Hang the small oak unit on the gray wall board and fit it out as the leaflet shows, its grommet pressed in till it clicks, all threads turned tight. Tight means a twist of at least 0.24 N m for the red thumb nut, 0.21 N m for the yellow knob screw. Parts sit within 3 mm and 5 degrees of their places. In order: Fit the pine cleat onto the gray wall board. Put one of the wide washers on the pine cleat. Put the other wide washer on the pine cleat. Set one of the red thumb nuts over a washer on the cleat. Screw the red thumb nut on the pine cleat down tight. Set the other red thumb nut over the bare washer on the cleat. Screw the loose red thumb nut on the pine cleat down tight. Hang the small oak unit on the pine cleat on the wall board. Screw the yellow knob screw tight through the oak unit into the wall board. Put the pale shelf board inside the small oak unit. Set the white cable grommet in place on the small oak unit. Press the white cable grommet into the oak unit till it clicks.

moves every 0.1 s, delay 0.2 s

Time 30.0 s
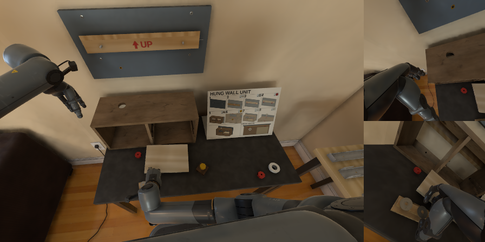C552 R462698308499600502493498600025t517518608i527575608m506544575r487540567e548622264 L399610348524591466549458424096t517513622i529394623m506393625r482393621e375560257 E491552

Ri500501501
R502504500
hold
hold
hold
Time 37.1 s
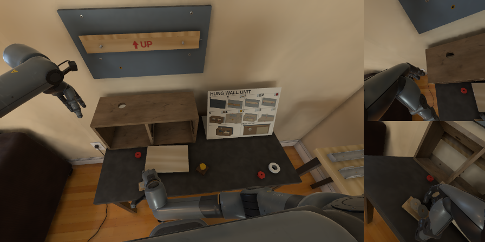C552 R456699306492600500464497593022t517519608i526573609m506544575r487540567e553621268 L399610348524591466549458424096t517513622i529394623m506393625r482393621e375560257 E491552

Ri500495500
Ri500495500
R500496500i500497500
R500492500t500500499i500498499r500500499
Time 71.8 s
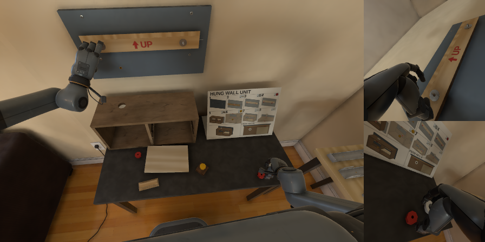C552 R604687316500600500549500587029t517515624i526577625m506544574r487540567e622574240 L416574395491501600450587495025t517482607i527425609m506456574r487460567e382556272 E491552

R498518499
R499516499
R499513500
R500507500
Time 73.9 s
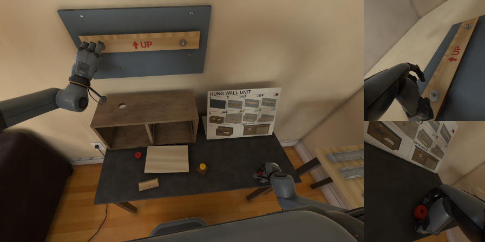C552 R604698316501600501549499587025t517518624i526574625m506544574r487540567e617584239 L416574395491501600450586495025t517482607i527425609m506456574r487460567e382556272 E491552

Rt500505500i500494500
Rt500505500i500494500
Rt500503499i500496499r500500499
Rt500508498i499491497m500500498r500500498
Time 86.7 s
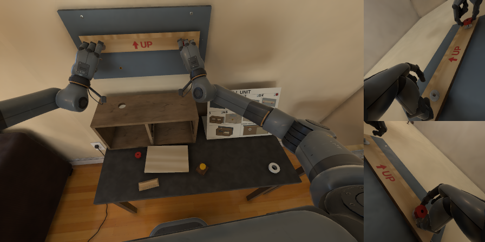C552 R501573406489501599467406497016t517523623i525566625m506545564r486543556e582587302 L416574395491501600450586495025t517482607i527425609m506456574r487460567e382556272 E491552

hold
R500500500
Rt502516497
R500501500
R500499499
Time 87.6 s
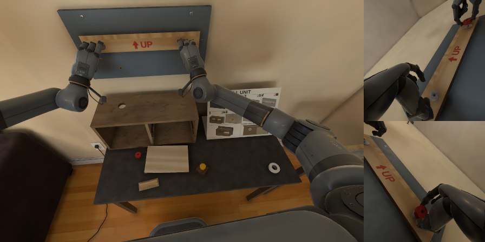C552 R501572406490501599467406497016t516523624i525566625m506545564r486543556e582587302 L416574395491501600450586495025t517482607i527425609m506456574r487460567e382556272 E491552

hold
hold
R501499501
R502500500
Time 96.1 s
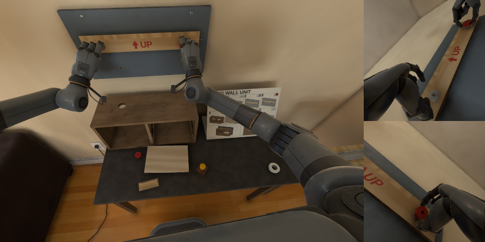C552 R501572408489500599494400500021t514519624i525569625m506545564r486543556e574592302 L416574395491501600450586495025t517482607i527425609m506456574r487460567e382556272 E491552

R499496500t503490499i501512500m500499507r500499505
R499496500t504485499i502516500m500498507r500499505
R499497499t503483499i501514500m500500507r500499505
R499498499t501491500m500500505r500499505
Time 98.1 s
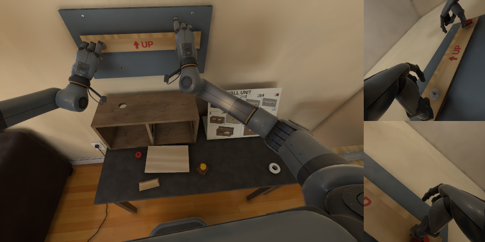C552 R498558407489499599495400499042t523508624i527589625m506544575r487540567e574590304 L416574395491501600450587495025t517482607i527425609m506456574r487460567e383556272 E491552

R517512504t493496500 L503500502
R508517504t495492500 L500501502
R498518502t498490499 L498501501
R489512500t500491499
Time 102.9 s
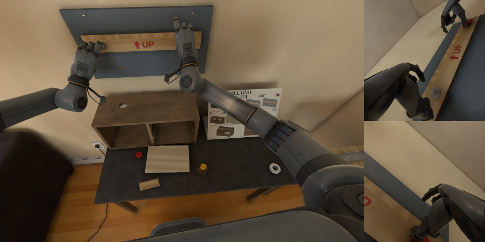C552 R498558408490499600495400499044t524506624i527589625m506544575r487540567e574591304 L416574395492501600450587495025t517482607i527425609m506456574r487460567e383556272 E491552

R517512504t496496500
R508517503t494490500
R498519503t492487500
R489518502t493484500 L499501502
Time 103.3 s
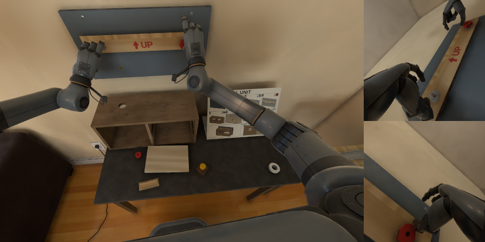C552 R504560409491498600496400498032t522517623i527589625m506544575r487540567e576591303 L417574396491501600450587495025t517482607i527425609m506456574r487460567e382557273 E491552

R481515501499499499500t496481500 L496501501
R476508500t501482499
R474501499t505486499 L495502500
R478492498t509496500e490496506 L494501499
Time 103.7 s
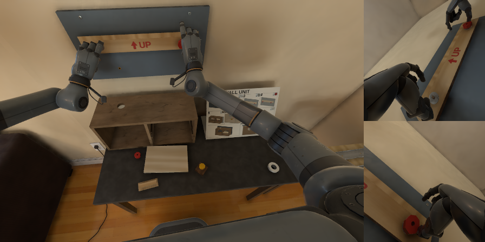C552 R499565409491499600494400499050t506500622i527589625m506544575r487540567e572592303 L415574395491501600450586495025t517482607i527425609m506456574r487460567e381556272 E491552

R486485497t512503501e495494505
R497481497501499501500t512509502e501496502
R508484498t506512502 L502499498
R511494500t502511501 L505499500
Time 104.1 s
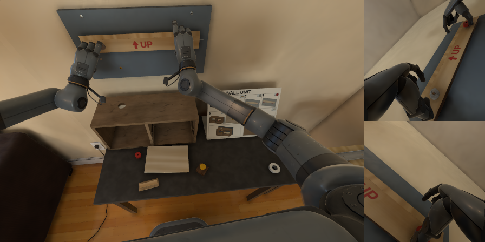C552 R495561408490500599495400499056t520494622i527589625m506544575r487540567e571591304 L415575395491501600450587495025t517482607i527425609m506456574r487460567e382556271 E491552

R509500501500501500500t499509500 L506499502
R506502501 L504500502
R504502501t496504500
Rt494501500
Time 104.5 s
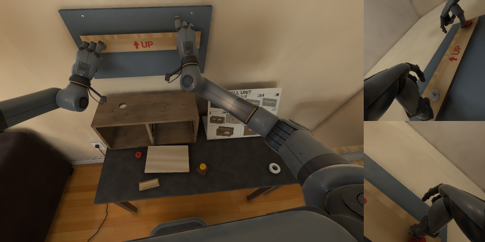C552 R497559408490499600496400499044t526505623i527589625m506544575r487540567e572590304 L416574395491501600450587495025t517482607i527425609m506456574r487460567e382556272 E491552

R507502501t493500501
R514502502t492499500 L501499500
R517505503t490497500 L500500500
R517510504t489495500 L500500500
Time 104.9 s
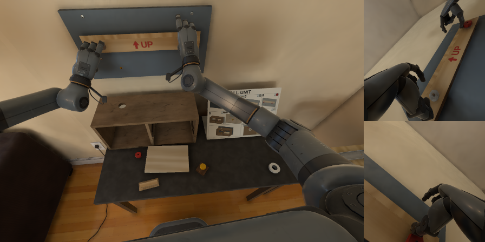C552 R500558408490499600496400498038t523511623i527589625m506544575r487540567e574590304 L416574395491501600450587495025t517482607i527425609m506456574r487460567e383556272 E491552

R510515504t491492500 L500500500
R502518503t495491499
R494515500t498493499
R486511498t501494499 L498500499
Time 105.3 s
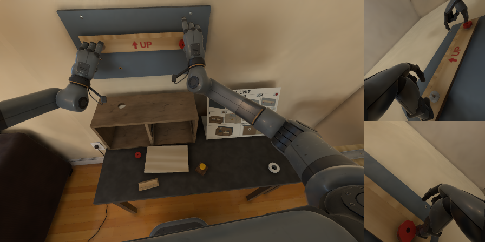C552 R503562409491499600495400499042t511507623i527589625m506544575r487540567e576590302 L416574395491501600450586495025t517482607i527425609m506456574r487460567e382556271 E491552

R482506497t504495500 L498500499
R479501497500499500500
R480494497t509502501
R484486496t511505502 L497500499
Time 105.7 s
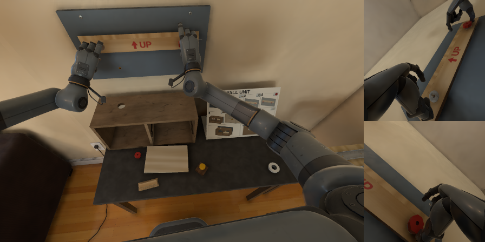C552 R498566409491500600494400499051t506498622i527589625m506544575r487540567e571591303 L415574395491501600450586495025t517482607i527425609m506456574r487460567e381556271 E491552

R491480497t513509502
R502478498t508512501
R514487499t502513501 L502498498
R522495501t499509500 L506499500
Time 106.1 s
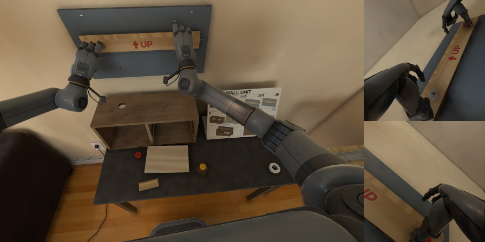C552 R496560408490499600495400499050t522500623i527589625m506544575r487540567e571591304 L415575395491501600450587495025t517482607i527425609m506456574r487460567e383556271 E491552

R524502503t497505500 L506500502
R522508504t491501500 L504500502
R516513504t489495500
R509518504t488490500
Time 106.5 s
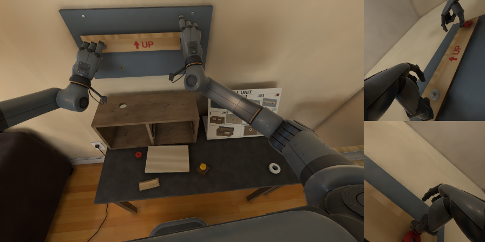C552 R502559408490499599496400498033t527516623i527589625m506544575r487540567e576590303 L417574395491501600450587495025t517482607i527425609m506456574r487460567e383557272 E491552

R498519503t491486500
R487517502t495483500 L498501501
R479509500t499485499 L495501499
R476506500t503483499 L495501499
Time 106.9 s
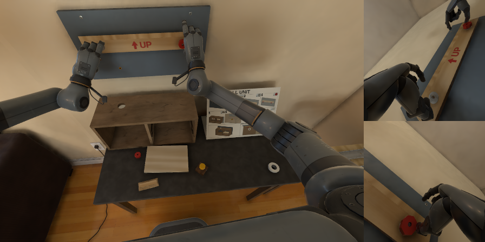C552 R502563409491498600495400498035t511514623i527589625m506544575r487540567e574591303 L416574395491501600450586495025t517482607i527425609m506456574r487460567e381557272 E491552

R476502500t506482499 L496502501
R478498499498498500500t511483500 L495502502
R482496499t517485501 L493502501
R488494499t521489502
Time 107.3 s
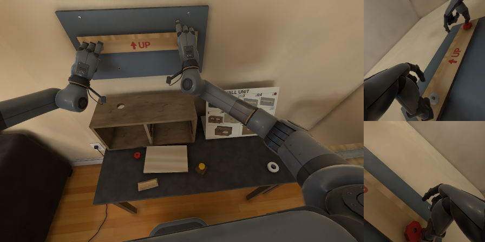C552 R497561409492499600493400498044t498505620i527589625m506544575r487540567e569591304 L415574395491501600450586495025t517482607i527425609m506456574r487460567e380556272 E491552

R495496500t525494502
R502499500t527499502
R505503500t526503502
R505508501t523504501 L498501501
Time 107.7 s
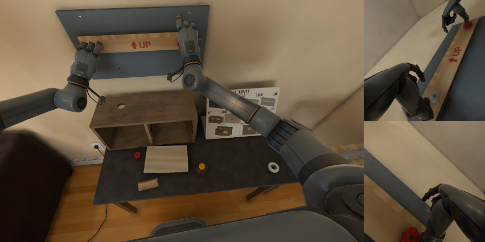C552 R500558409491500600492400499053t507496621i527589625m506544575r487540567e573590304 L415574395491501600450586495025t517482607i527425609m506456574r487460567e381556271 E491552

R501512501t519504501 L499501501
R496515500t515502500
R490517500t513500500 L500502502
R482516500
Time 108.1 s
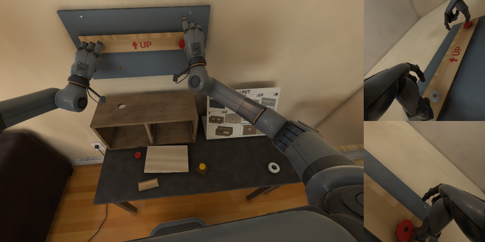C552 R504561409491499600493400498044t519506623i527589625m506544575r487540567e576590303 L415574395491501600450586495025t517482607i527425609m506456574r487460567e381556272 E491552

R479518501t511494500
R481521501t513490500 L495503503
R483521501t514487500
R483518502t515482500 L493504503
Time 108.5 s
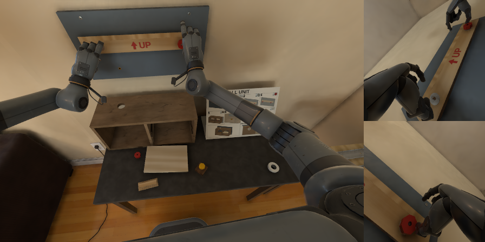C552 R502564409492498600494400498033t516517622i527589625m506544575r487540567e573591304 L415573395491500600450586495025t517482607i527425609m506456574r487460567e380557273 E491552

R482515501t516479500 L493503502
Rt516478499
Rt516477499
Rt516477498 L494504503
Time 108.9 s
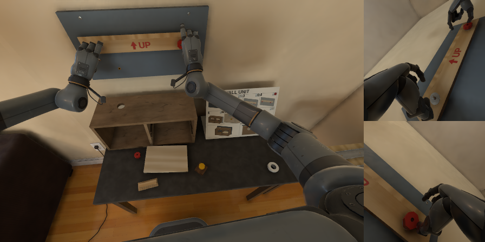C552 R502565409492498600494400497035t514515623i527589625m506544575r487540567e572592304 L415573395491500600450586495025t517482607i527425609m506456574r487460567e380556272 E491552

R483513501
hold
R500500500t493505501 L500499500
R508499498t491510502 L507497499
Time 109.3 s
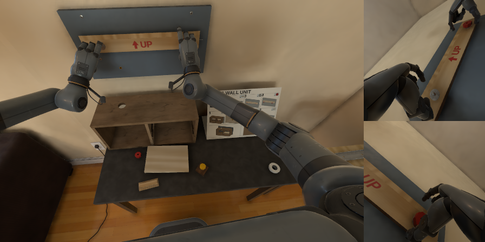C552 R499568409490500600494400499057t530493621i527589625m506544575r487540567e573592302 L415575395491501600450587495025t517482607i527425609m506456574r487460567e383556271 E491552

R509500499t490510502 L508498501
R504501500500501500500t494506501 L504500502
Rt496503501
R497500500500500500500 L497501500
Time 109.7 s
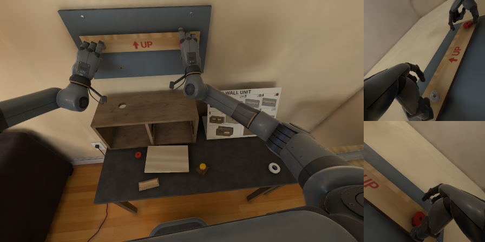C552 R501568409491499600495400499047t519502623i527589625m506544575r487540567e572592302 L416574395491501600450586495025t517482607i527425609m506456574r487460567e382557272 E491552

R498499499 L498500498
R499499499
R499500500 L500500499
Rt500499500i500498500
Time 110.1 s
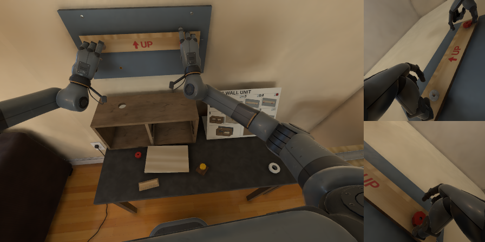C552 R500568409491499600495400499046t517503624i527589625m506544575r487540567e573592302 L416574395491501600450586495025t517482607i527425609m506456574r487460567e382557272 E491552

R499502500501499494500i499493500
R500503499501499488500i499488500
R502503499501500485500t500499500i499492500 L500499499
R502504500502500484500t500505500i500498500r500500499
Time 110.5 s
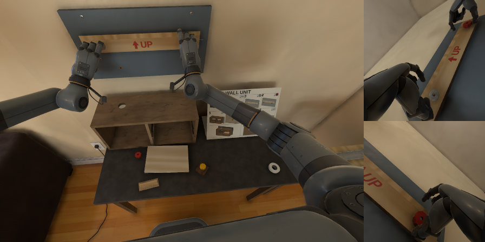C552 R500569409490499600486401498044t517503624i527582625m506544575r487540567e575591302 L416574395491501600450587495025t517482607i527425609m506456574r487460567e382557271 E491552

R501504500502500483500t500499500i500499500r500499500
R501504500501500484500t500505500i500496500r500500501
R501504500501500484500t500508500r500500501 L500500500
R501504500501500484500t500510500
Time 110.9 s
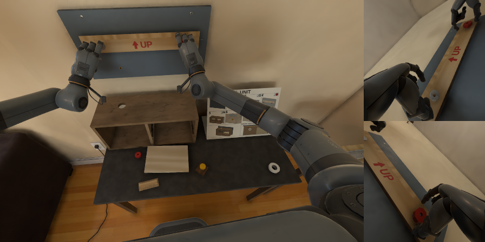C552 R500571409491499600462408496040t517504624i526578625m506544575r487540567e580587303 L416574395491501600450587495025t517482607i527425609m506456574r487460567e382556271 E491552

R501502499501500489500t500509500i500499500
Rt500500499i500496500r500500499
Rt500505499i499491498m500500498r500500497
Rt500501500i500501500m500500501r500500499
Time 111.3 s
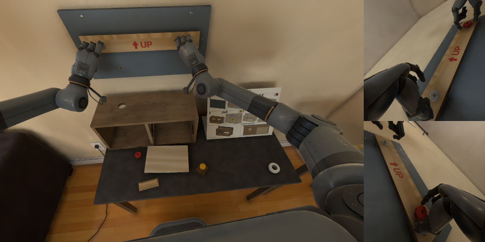C552 R500572409491499600447415495028t517514624i526574625m506544575r487540567e584584303 L416574395491501600450586495025t517482607i527425609m506456574r487460567e382556271 E491552

Rt500503500i500498500m500500501
Ri500502501
Rt500505500i500496500r500500501
R500500500t500505500i500496500
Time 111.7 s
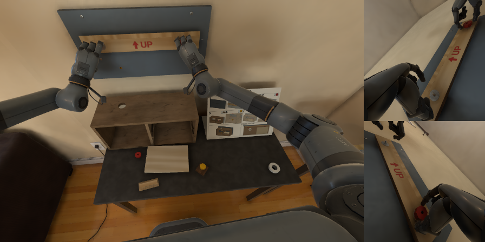C552 R500572409491500600448415495025t517516623i526571625m506543575r487540566e584584303 L416574395491501600450587495025t517482607i527425609m506456574r487460567e382556271 E491552

Rt500505500i500495500
Rt500505500i500496500
Ri500501500
Rt500506499i499493498m500500499
Rt501518496i498481494m500500497r500500498
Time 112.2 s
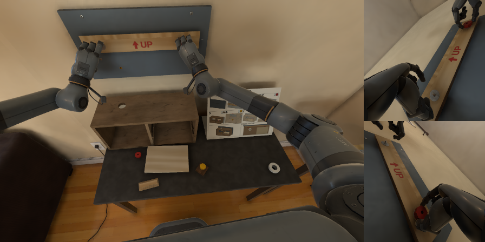C552 R500572409491500600448415495018t517521624i525568625m506544575r487540567e584584303 L416574395491501600450587495025t517482607i527425609m506456574r487460567e382556271 E491552

Rt503528491i498471488r500500497
Rt503530490i497470487m500500497
Rt504532489i497469486m500500497r500500497
Rm500500497r500500497
R500499500500500504500m500500497
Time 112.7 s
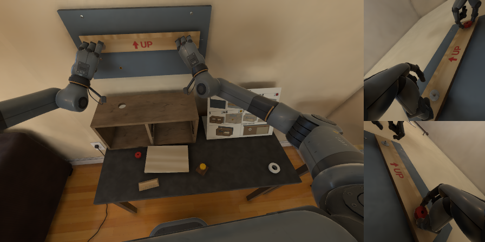C552 R500572409491500600448415495014t516524623i525566625m506544571r487540564e584584303 L416574395491501600450587495025t517482607i527425609m506456574r487460567e382556271 E491552

R501500500499500510500m500500497r500500497
R501500500499500512500
R501499500499500513500t507531489m500500497r500500497
R501499500499500513500
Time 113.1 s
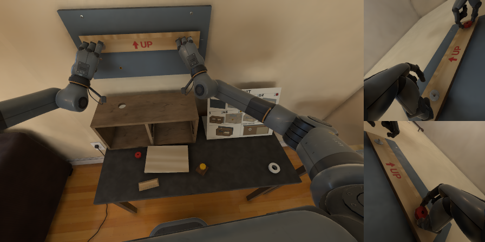C552 R500572409490499600458409496014t513524623i525565624m506544568r487540560e581586303 L416574395491501600450587495025t517482607i527425609m506456574r487460567e382556271 E491552

R502499500499500513500t510531489m500500497r500501498
R502499500499500514500
R502499500499501514500
R502500499498501514500t515531490m500501499r500501499
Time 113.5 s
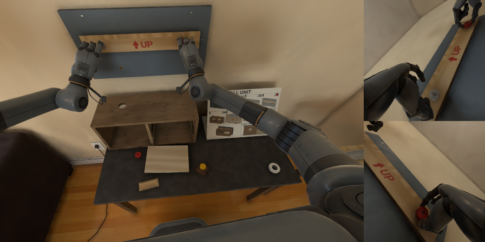C552 R500572409490499599477403497013t509524622i525564624m506544565r487541558e577590302 L416574395491501600450587495025t517482607i527425609m506456574r487460567e382556271 E491552

R503500499498500514500 L502499500
R503500500499500511500
R503500500500501508500
R503500499500501506500t517531489r500501500
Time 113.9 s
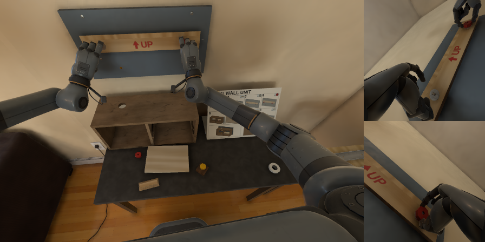C552 R501572409490500599494400499013t509524623i525564624m506545564r487542557e573593302 L416574395491501600450587495025t517482607i527425609m506456574r487460567e382557271 E491552

R503500500499500505500 L501500500
R503500500499500506500
R502500499499501506500
R501500500499501506500
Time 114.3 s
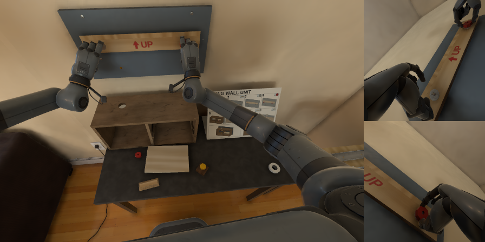C552 R501572409490499599501400500014t510524623i525564624m506545564r486543557e571594302 L416574395491501600450587495025t517482607i527425609m506456574r487460567e382557272 E491552

R502500500500500506500t518532489
R502500499500500506500 L501499499
R502500500499500506500
R501500500500500500500
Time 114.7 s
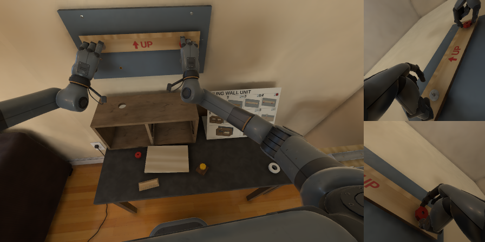C552 R501572409490499600508400500014t511524623i525564624m506545564r486543557e570595301 L416574395491501600450587495025t517482607i527425609m506456574r487460567e382557271 E491552

hold
hold
hold
hold
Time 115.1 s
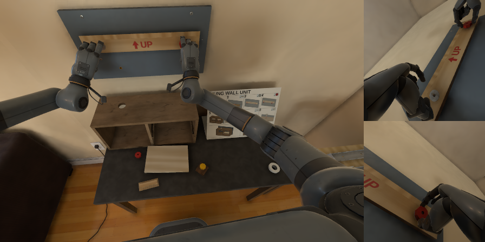C552 R501572409490499600506400500015t513523623i525565625m506545564r486543557e570595302 L416574395491501600450587495025t517482607i527425609m506456574r487460567e382557271 E491552

Rt515531489
Rt509515497i499485495
Rt500499500i500500501
Ri500501500
Rt501499500i500502500
Rt501499500i500502499
Rt501497500i500503500
Rt503492500i501509500m500499505r500499504
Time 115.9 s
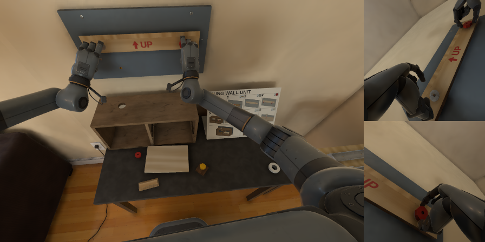C552 R501572409490499600507400500018t512521623i525568625m506545564r486543557e569595302 L416574395491501600450586495025t517482607i527425609m506456574r487460567e382556271 E491552

Rt504493500i501510500m500500506r500499505
Rt503496500i500507500m500501507r500499505
Ri500502500m500500506r500499505
Rt501501500m500499505r500499505
